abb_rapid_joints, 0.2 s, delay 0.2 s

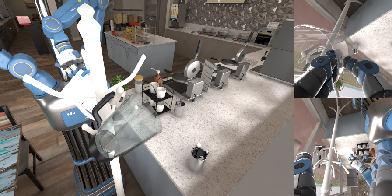R joints -91 -30 -65 81 -22 101 -146, 360 -293 1651, 13 48 -87, -97 26 0, 115, tips 0 -72 116, 15 70 117, -15 70 117. L joints -6 9 43 130 -60 64 39, 359 51 1478, 52 21 -83, -66 71 -25, 0, tips 0 10 114, 15 -10 120, -15 -10 119. Torso joints 525. Camera 991 -26 1749, -68 47 -56, 56 83 2
T_ROB_R: MoveAbsJ [-90.7,-29.5,-64.6,80.5,-22.1,100.8,-146.1], vmax, fine, tool0;
T_ROB_R: g_MoveTo 114.6;
T_ROB_R: Set_thumb [0.0,-71.7,115.7];
T_ROB_R: Set_index [15.3,70.5,117.4];
T_ROB_R: Set_middle [-15.3,70.5,117.4];
T_ROB_L: MoveAbsJ [-6.3,8.9,43.2,129.6,-60.1,63.9,38.7], vmax, fine, tool0;
T_ROB_L: g_MoveTo 0.0;
T_ROB_L: Set_thumb [0.0,9.7,114.3];
T_ROB_L: Set_index [14.7,-9.7,120.0];
T_ROB_L: Set_middle [-15.1,-9.6,119.3];
Set_torso [524.8];

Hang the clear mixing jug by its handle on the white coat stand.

T_ROB_R: MoveAbsJ [-90.6,-29.6,-64.5,80.6,-22.1,100.8,-146.1], vmax, fine, tool0;
T_ROB_L: MoveAbsJ [-6.3,8.7,43.2,130.1,-60.6,63.6,39.3], vmax, fine, tool0;
T_ROB_L: Set_thumb [0.0,7.7,112.9];
T_ROB_L: Set_index [15.6,-7.2,118.0];
T_ROB_L: Set_middle [-16.1,-6.7,116.9];
